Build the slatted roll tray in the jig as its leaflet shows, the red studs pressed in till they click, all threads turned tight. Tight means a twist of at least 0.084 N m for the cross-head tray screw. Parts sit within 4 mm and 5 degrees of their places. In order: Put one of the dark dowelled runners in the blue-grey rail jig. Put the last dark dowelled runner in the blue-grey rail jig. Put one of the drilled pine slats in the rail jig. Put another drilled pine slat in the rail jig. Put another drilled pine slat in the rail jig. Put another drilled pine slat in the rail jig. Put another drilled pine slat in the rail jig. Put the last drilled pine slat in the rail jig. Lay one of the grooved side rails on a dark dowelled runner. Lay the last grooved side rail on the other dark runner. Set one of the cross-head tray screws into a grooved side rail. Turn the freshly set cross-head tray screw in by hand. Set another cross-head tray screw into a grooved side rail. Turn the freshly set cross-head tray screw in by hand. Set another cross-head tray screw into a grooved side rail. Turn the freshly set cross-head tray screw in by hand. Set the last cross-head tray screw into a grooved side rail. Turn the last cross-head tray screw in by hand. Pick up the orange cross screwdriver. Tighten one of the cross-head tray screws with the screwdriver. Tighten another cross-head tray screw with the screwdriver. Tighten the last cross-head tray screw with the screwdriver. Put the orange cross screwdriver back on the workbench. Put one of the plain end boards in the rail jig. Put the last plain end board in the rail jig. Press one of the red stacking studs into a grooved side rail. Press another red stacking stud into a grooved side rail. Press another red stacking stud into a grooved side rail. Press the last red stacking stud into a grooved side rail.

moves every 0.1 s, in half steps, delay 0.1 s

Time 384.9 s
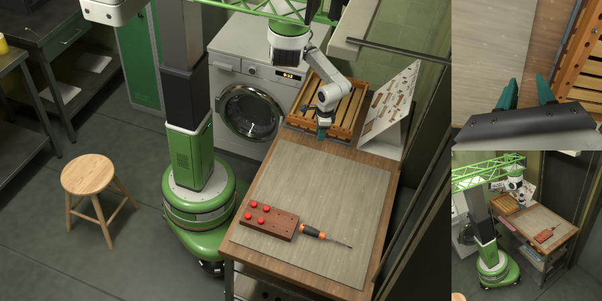C547 R600840588499600500509500600039e574764664

R488500388500566500500
R474498382500566500500
R460498390500568500500
R449500402500568500500
R448500423500566500500
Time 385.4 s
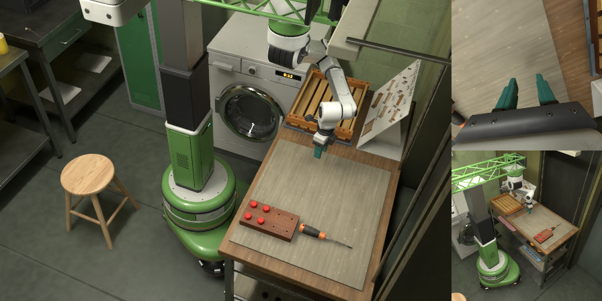C547 R595840561499600500566500575039e604773643

R455498443498566499500
R452498448498568499500
R439500438499568502500
R425500423499564502500
R414500414500560500500
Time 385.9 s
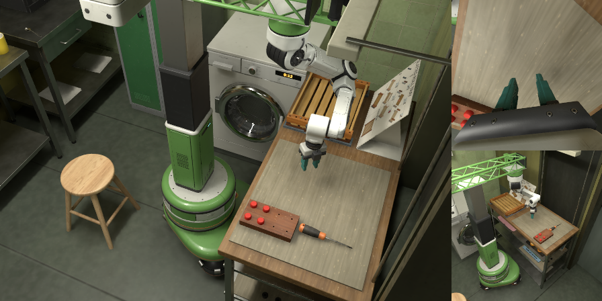C547 R581840543500600500597500523039e620779617

R407500410500556500500
R405500409500550500500
R405500409498542499500
R405500409498534499500
R409506414500530500500e450518365
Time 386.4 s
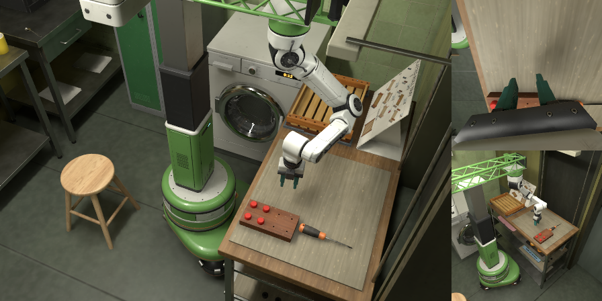C547 R557840520500600501597500474039e617792576

R414516418499528502500e460498372
R434526435497522501500e465496410
R464532462e477502461
R489526487497502501500
R500514496
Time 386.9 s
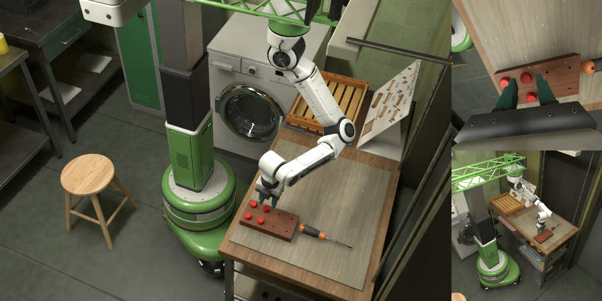C547 R539845502500600501589500454039e606794550

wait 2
R500498500500500500500
hold
R500500500
R499504502
R496510502
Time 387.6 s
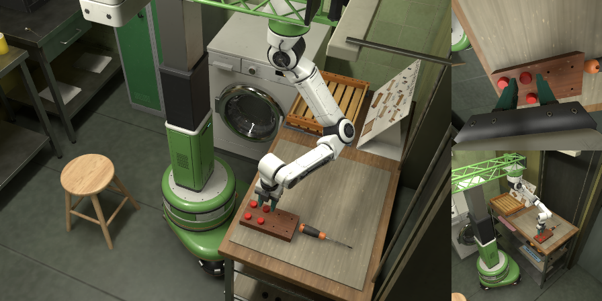C547 R538847502500600500589500454039e606794550

R497516501
R500518500
R500516500
R500512500
R500506500
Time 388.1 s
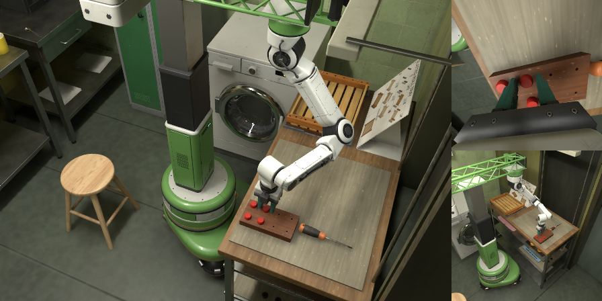C547 R538850502500600500589500454039e605795551

hold
hold
R500500500500500500461
hold
hold
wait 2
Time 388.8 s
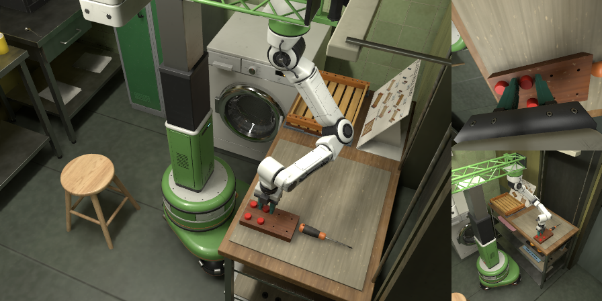C547 R538851502500600500589500454031e605795551

hold
hold
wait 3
R500482500
R501464503
R512444514500494500500e519484500
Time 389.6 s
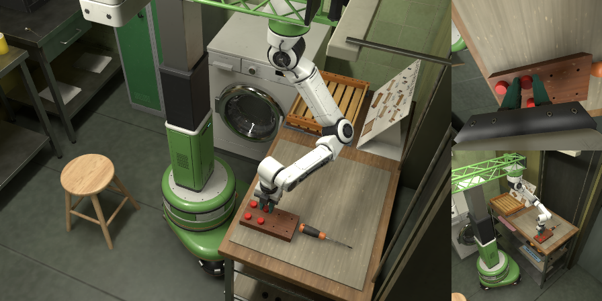C547 R538850502500600500589500454026e605795551

R532432533500488500500e538474511
R558442560500480500500e555474552
R578464581501472498500
R588484594503464499500
R591496598502458501500
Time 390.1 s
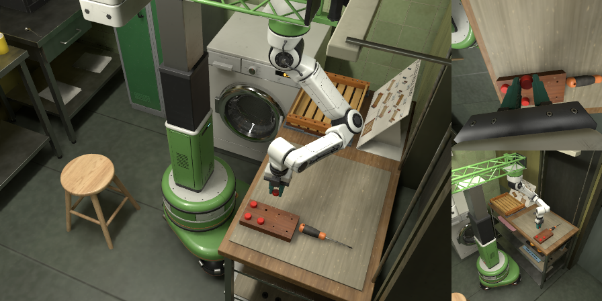C547 R549836513500600499594500467026e616790561

R591500598502452501500
R590500600503448499500
R587500600503446499500
R586500602500444500500
R583500603500444500500
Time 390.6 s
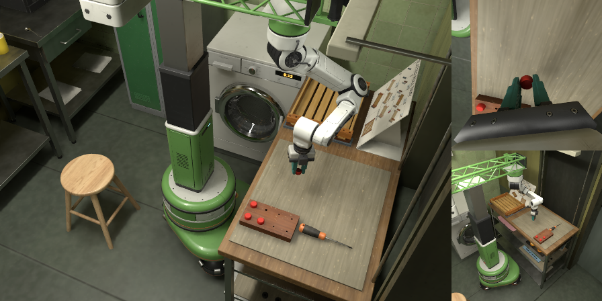C547 R573836539500600500599500511026e625780603

R580500604502442501500
R579500605502440501500
R578500607500440500500
R575500609501440498500
R572500610500438500500
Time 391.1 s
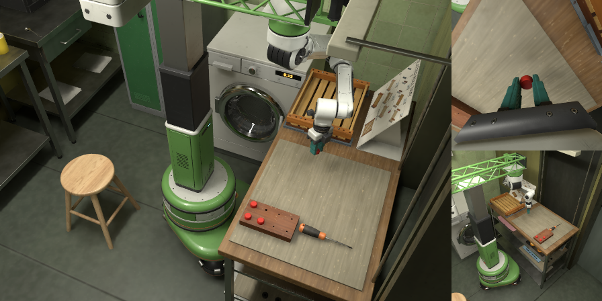C547 R594836566500600500580500560026e611760646

R571500612500436500500
R567500614500434500500
R565500613501434498500
R567500614501434498500e419468538
R567500614500436500500e436474525
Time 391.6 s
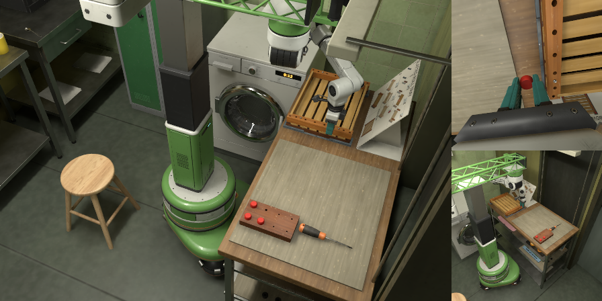C547 R613836596500600500533500595026e584746667

R568500613500438500500
R569498611501440498500
R571500612501440498500
R571500612500440500500
R572500610500442500500e504506498
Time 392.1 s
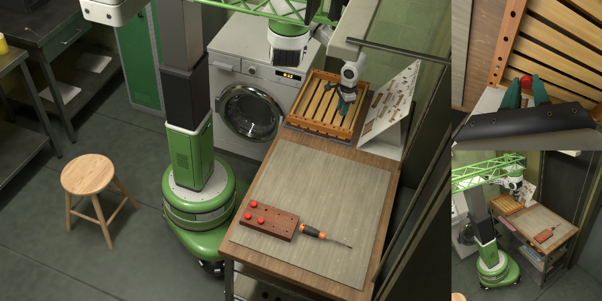C547 R631836626500600500476500597026e571743672

R573500608501444498500e516506496
R576500608501446498500e526512492
R577500606501450498500e538514487
R577498606503456499500e550514483
R578500604503464499500e562512478
